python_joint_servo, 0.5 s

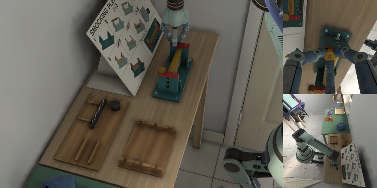R joints 24 10 92 6 67 170, 444 -181 112, 0 0 -100, -96 27 0, 18, tips 0 -17 146, 14 9 146, -14 9 146. Torso joints 81. Base. Camera 171 927 1051, 24 -64 -73, -95 -31 -4
arm.servo_j([0.418, 0.172, 1.604, 0.102, 1.163, 2.963])
arm.gripper.move(0.018)
arm.move_thumb(0.000, -0.017, 0.146)
arm.move_index(0.014, 0.009, 0.146)
arm.move_middle(-0.014, 0.009, 0.146)
torso.move(0.081)
base.move(0.000, 0.000, 0.000)

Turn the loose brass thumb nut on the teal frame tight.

arm.servo_j([0.416, 0.172, 1.602, 0.098, 1.166, 2.487])
arm.gripper.move(0.029)
arm.move_thumb(0.000, -0.023, 0.146)
arm.move_index(0.019, 0.011, 0.147)
arm.move_middle(-0.019, 0.012, 0.147)
